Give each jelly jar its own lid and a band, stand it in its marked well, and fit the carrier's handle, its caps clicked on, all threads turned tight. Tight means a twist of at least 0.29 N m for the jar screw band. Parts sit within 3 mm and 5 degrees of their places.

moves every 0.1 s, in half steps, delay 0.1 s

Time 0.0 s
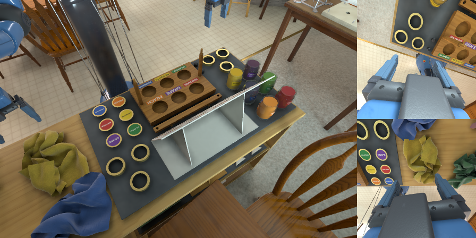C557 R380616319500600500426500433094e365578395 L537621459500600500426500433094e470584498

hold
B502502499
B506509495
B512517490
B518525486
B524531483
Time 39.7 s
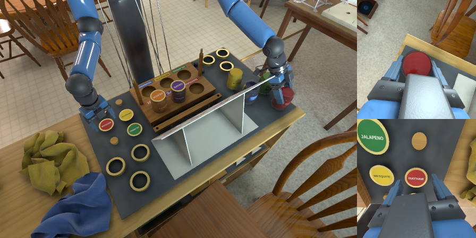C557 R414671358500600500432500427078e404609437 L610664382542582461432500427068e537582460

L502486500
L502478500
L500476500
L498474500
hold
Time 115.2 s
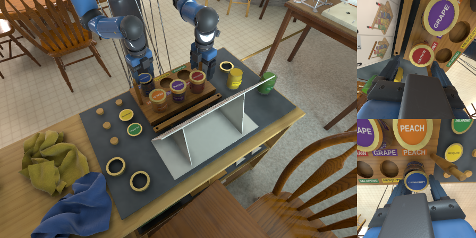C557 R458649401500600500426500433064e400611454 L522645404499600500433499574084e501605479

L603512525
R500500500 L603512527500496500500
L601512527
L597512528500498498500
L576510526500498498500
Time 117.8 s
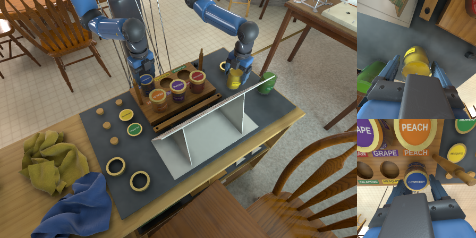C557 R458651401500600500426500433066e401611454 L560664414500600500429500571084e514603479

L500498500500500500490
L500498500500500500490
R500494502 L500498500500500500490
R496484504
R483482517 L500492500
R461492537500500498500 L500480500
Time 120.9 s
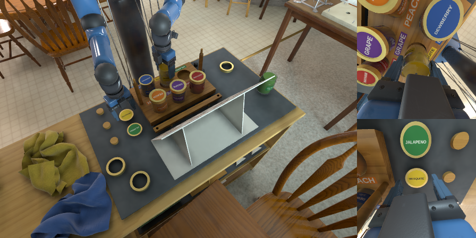C557 R434671371500600500425500433078e405610445 L479654414500600500427500568069e491609492

R498506500 L500510500
R498514500 L500522500500500498500
R500516502 L500524500
R500514502 L498522500
R500512502 L498516502
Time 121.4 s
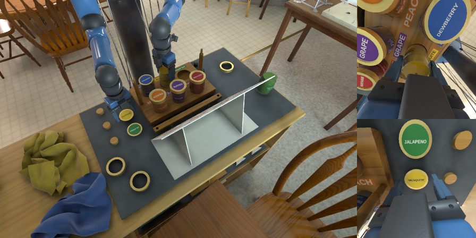C557 R434673371500600500425501434078e405610445 L479658414500600500427500568069e491609493

R500508500 L500508500
L500502500
hold
R500500500500500500483 L500500500500500500515
hold
hold
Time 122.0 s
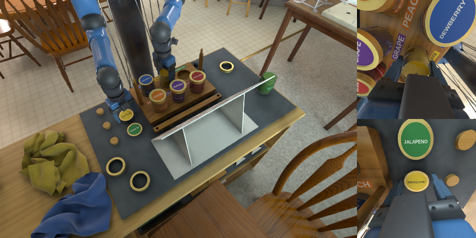C557 R434675371500600500425500433078e405610444 L479661414500600500427500568069e491609493

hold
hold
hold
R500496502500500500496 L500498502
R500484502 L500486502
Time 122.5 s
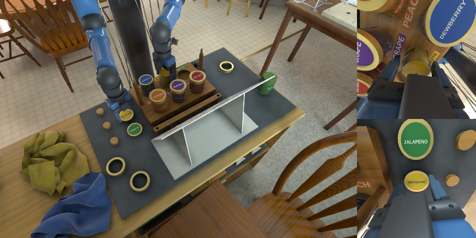C557 R434675371500600500425501433064e405610444 L479661414500600500427500568084e491609493

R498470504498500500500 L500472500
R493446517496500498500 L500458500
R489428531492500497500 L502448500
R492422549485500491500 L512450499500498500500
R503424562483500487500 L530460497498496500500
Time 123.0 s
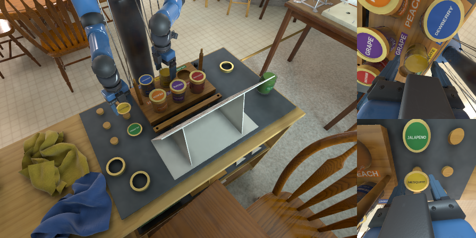C557 R434666373501600498425499433064e403611450 L479654414500600500427500568084e491609492

R522432570483500485500 L558470493496494500500
R542444571487498483500 L581476489496492502500
R562458567493498487500 L595484486494490503500
R578472564501498492500 L601492485492488501500
R586486561510498499500 L601496487490486501500
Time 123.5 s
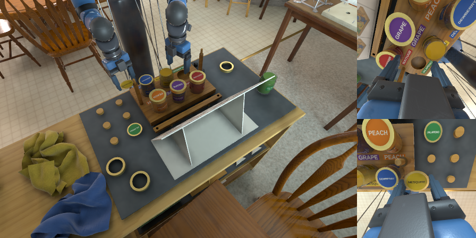C557 R441647392514597482425499433064e392609468 L497644412499600496422501563084e494609490

R587496559517500507500 L599500489490486503500
R589502555519500512500 L600502491492486503500
R589508551517498517500 L602504493492484503500
R586514547515500517500 L602506497492484503500
R580516541511500513500 L602508499492484503500
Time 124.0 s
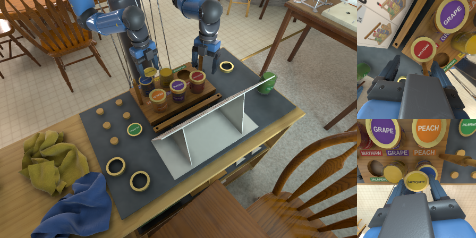C557 R465646408506600495426501433064e399611454 L525645409496599488414503551084e501608488

R559514529 L598508502494484503500
R536510519502500502500 L598506500496484500500
R517504509 L598506500496486500500
L598506500498486502500
R500500500 L600506499498486502500
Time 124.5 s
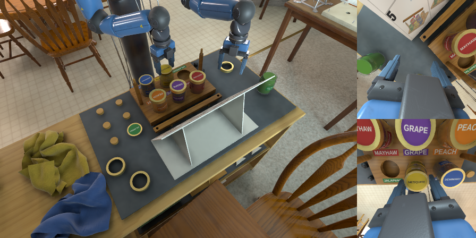C557 R479649414500600500426500433064e410610448 L553647408496598482408503538084e511605483

L600506499498486502500
L600506499500488502500
L598506500500490500500
L594504498500490500500
L586502499500492500500
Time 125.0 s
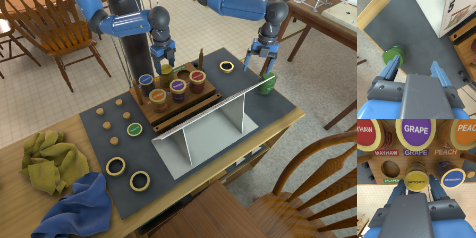C557 R479649414500600500426500433064e410610448 L579649408495598481404500527084e528597475

L564500499
L538500499498498500500
L516500499
L504500500500498498500
hold
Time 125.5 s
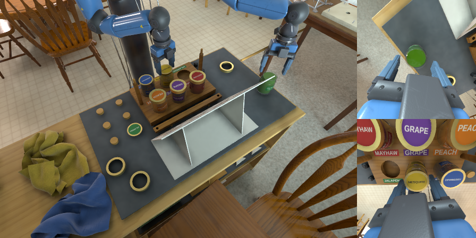C557 R479649414500600500426500433064e410610448 L597650407495598480403499523084e539588471

L498498500
hold
L500502500
R500502500 L500518498
R500504500 L498534496
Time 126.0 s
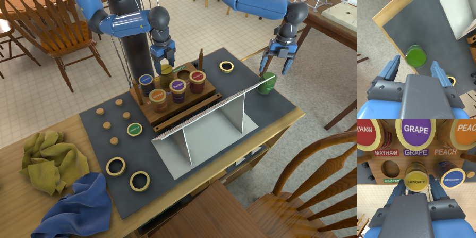C557 R479649414500600500426500433064e410610448 L597650407496598480402500522084e538589471

R500506500 L498540496
R500506500 L500538496
R500504500 L500536496
R500504500 L498534498
L498524498
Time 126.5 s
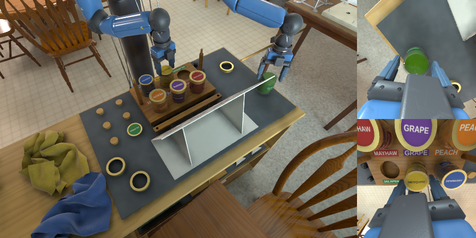C557 R479650414500600500426500433064e410610449 L596659406496598480402500522084e540587469

L498514498
R500500500
hold
hold
R500500502500500500514 L500500500500500500460
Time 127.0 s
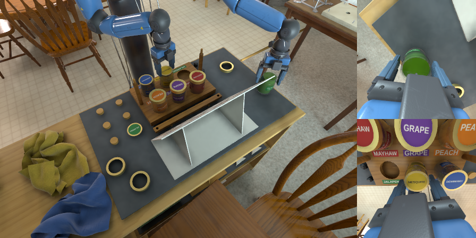C557 R479651414500600500426500433064e410610449 L596664406496598480402500522084e540586468

L500500500500502500460
R500500500 L500500500500502500460
hold
L500500502500500500460
L500498502500500500490
R500496500 L500498502500500500490
